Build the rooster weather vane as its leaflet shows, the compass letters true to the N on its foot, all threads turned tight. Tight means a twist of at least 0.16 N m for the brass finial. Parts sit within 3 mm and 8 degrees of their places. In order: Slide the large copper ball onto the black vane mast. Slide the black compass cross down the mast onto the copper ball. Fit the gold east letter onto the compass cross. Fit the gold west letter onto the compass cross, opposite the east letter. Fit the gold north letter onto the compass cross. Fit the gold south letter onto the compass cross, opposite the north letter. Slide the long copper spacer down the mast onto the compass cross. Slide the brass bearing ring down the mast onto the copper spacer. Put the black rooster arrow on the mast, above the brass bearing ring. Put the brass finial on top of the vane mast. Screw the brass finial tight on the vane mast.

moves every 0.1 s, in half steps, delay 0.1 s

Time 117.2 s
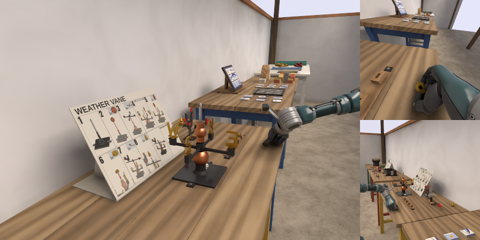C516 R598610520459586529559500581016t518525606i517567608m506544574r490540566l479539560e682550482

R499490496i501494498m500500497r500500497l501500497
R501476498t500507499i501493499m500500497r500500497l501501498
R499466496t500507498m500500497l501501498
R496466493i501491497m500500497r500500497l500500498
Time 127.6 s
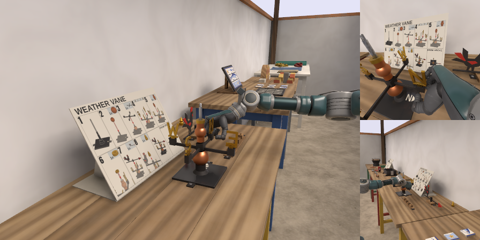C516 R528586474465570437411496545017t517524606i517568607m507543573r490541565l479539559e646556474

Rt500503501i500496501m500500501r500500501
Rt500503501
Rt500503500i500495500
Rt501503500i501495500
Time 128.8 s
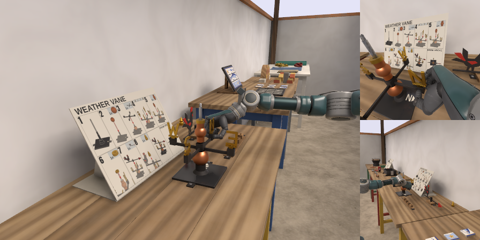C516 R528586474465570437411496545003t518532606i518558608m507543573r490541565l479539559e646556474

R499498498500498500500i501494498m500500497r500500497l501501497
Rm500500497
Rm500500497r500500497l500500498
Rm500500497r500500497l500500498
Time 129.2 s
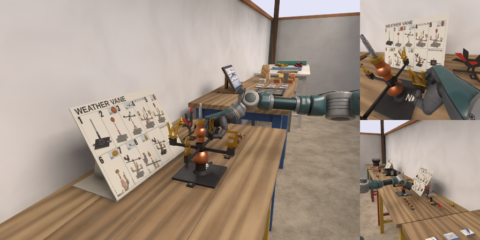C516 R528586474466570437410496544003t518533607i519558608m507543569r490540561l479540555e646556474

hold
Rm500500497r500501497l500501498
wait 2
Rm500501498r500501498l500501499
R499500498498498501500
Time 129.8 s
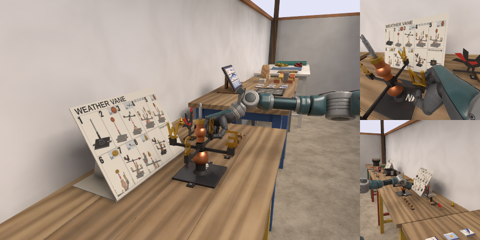C516 R528586474466570437410496544003t518533607i519558608m507543565r490541558l479540552e646556474

hold
hold
R501500496m500501499r500501499l500501499
hold
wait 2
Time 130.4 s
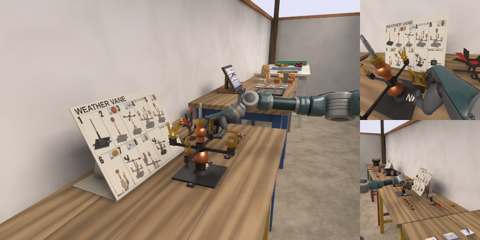C516 R528586474466569436410496544004t518533607i519558609m507545563r490543556l478542551e645557473

hold
Rt500502499i500497498
Rt499500500i500499500
Rt500499500i500501500
Rt500498500i500502500
Rt500497501i500502500
Rt500496501i500503500
Rt500493500i499509499m500499504r500499504l501498503
Rt500496499i499508499m500498507l500499503
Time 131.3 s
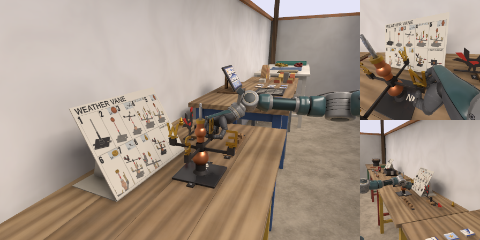C516 R528586474466569436410496543008t518530608i518561609m507545563r490543555l478542551e645557473

Rm500499508r500498507l501498506
Rm500499507r500499504l500499503
Rm500500505l501498504
Rr500500502l501499503
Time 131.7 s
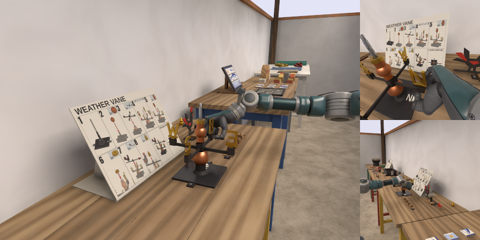C516 R528586474466569436410496543015t518525607i517569608m507544571r490541562l478540556e645557473

Ri500499500
Rr500500502l500500502
Rr500500502
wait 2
R506488507r500500501
R511476518
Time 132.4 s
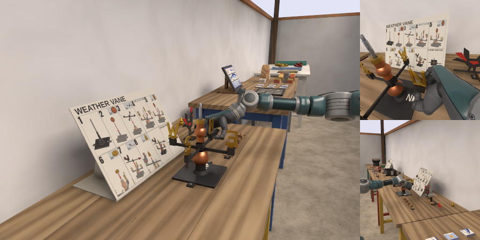C516 R528586474466569436410496544015t518525607i517568608m507544574r490541565l479539559e645557473

R516464529
R519462532
R523466531501502498500
R526478526501504498500
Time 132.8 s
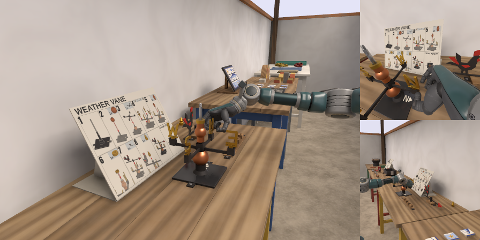C516 R531580480466569436410496544015t518526607i517568608m507544574r490540566l479539559e647554475

R541490528500508500500
R559498536500514500500e563498520
R578502545501520498500e587494522
R591504552501526498500e598494519
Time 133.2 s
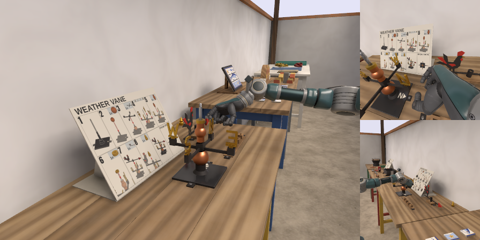C516 R540577487463569438413497549015t518526607i517568608m507544574r490540566l479539559e656552479

R595506553501530498500
R595508553501532498500
R593510554501532496500
R593512554501534496500
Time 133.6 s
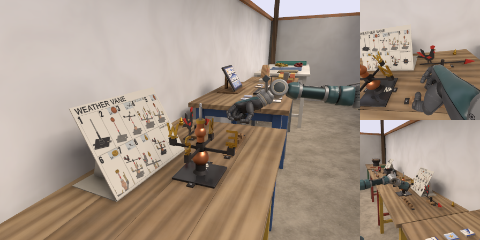C516 R560578500452571449426497567015t518526607i517568608m507544574r490540566l479539559e679550482

R593514552501532496500
R591514552501530496500e578478489
R583512548501526498500
R573512541499520498500
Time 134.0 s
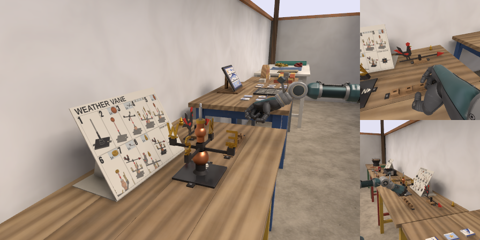C516 R580581512443573462444499583015t518526607i517568608m507544574r490540566l479539559e698547480

R555510529499514498500
R538506519499508498500
R519502507
hold
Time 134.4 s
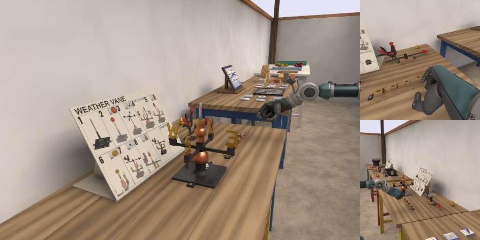C516 R593583520440574469454500589015t518526607i517568608m507544574r490540566l479539559e707544478

hold
hold
R499498498t500500501i500502502m500500501
Rt500494509i499509511m499501512
Rt500481516i501523517m498510532
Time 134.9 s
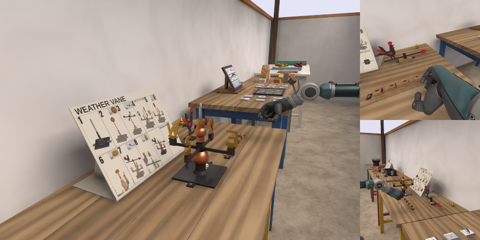C516 R593583520440574469454500589015t518526607i517568608m507543574r490540566l479539559e708544477

Rt500471516i503532514m499539547
Rt499471509i506527506m500559539
Rt499479501i506514500m501546520
Rt498490498i504505499m502530503
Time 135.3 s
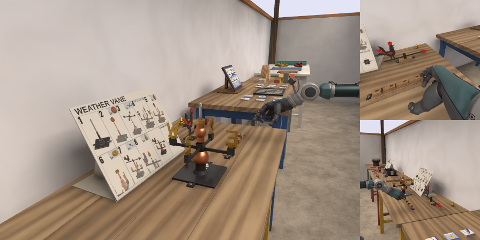C516 R593583521440574469454500589075t518498625i520601626m505576622r490540566l479539559e707544477

Rm501512499
Rt498498499
Rt499499500
B502497503
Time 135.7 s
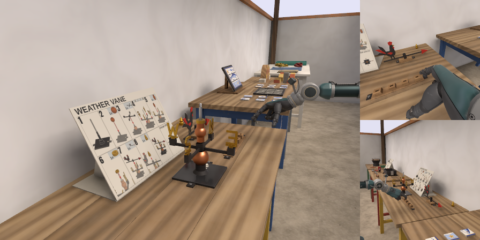C516 R593583521440574469454500589096t516488623i523605625m506606625r490540566l479539559e707544477

B506491509
B510483517
R500502500 B514476524
B518470530
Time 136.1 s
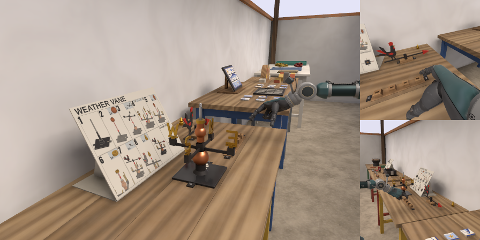C516 R590583523441574468452500587096t515488623i523604625m506606625r490540566l479539559e705544483

B522465536
B525461541
B528457545
B530454548
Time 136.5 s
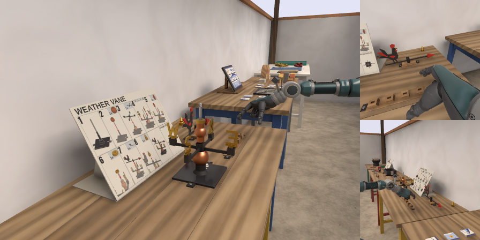C516 R578583532445574461443500582096t515488623i523604625m506606625r490540566l479539559e696544504

B531452550
B532452551
B532452551
B531453550
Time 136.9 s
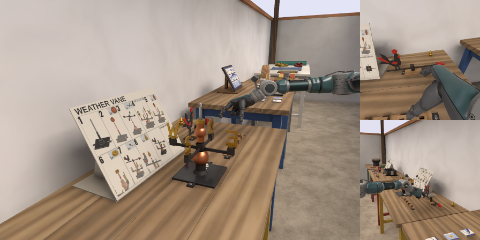C516 R558583542451574453431500572096t515488623i523604625m506606625r490540566l479539559e679544532

B529454547
B527457544
B525461540
B522466536
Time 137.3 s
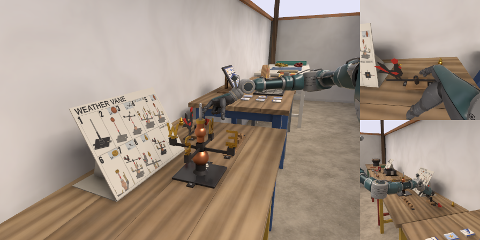C516 R537583549459574447421500562096t515488623i523604625m506606625r490540566l479539559e659544557

B518472530
B513478523
B509484516
B505491509
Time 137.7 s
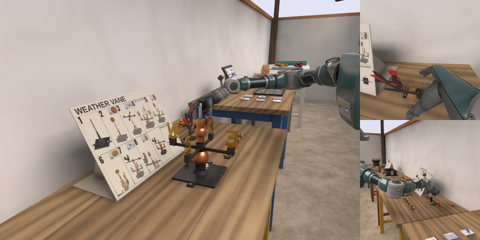C516 R523583552464574443416500554096t515488623i523604625m506606625r490540566l479539559e643544571

hold
hold
R509498505500502500500t500501500i500498500m500498500
R517500515500504500500t500507501i500493500m500492500
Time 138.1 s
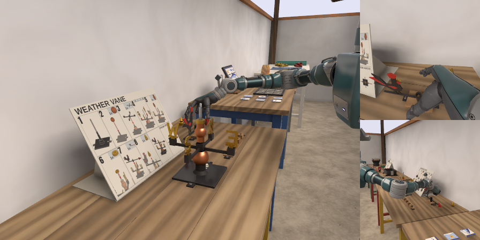C516 R521583552465574443415500553096t515488623i523604625m506606625r490540566l479539559e641544573

R525502524500508500500t500511501i500489500m500488500
R528502527500510500500t500514501m500488500
R527500522t500513500i500490499m500488500
R520500516502504501500t500512500i500488500m500488500
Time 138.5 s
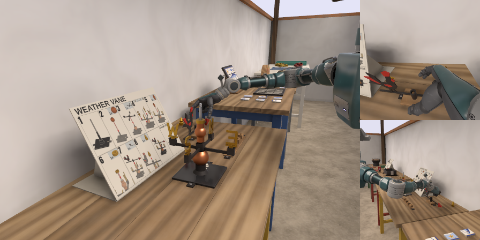C516 R525583557462574445418500557080t515499624i523593625m506595625r490540566l479539559e646542574

R510500507t500513500i500487500m500488500
Rt500512500i500488500m500488500
Rt500505500i500495500m500495500
Rt500503500i500496500m500495500
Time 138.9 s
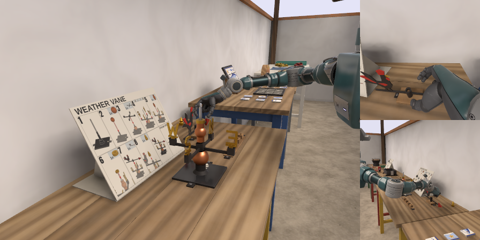C516 R528584559461574446419499558051t515514624i523579625m506581625r490540566l479539559e649541575

Rt500502500m500497500
Rm500498500
Rt500501500m500498500
Rt500502500i500499500
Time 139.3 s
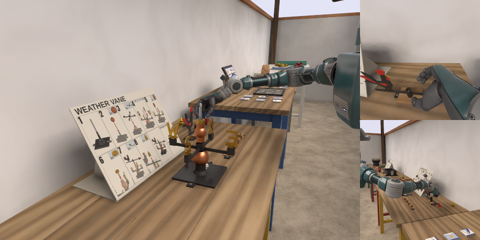C516 R528584559461574446419500558043t515517624i523575625m506575625r490540566l479539559e649541575

R501500496t500501500
R494508492t500504500i500498500m500498500r500500499
R483520485t499500500i501500500m500501500r499500500
R478532475i500501500m500501500
R478538469500502500500t500499500i500501500m500501500
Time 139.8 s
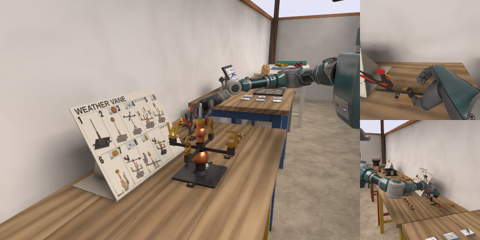C516 R525587557461574446419500558040t515520624i524574625m506575625r490540566l479539559e647543574

R481536470
R486528475
R490520483r501500500
R494514486
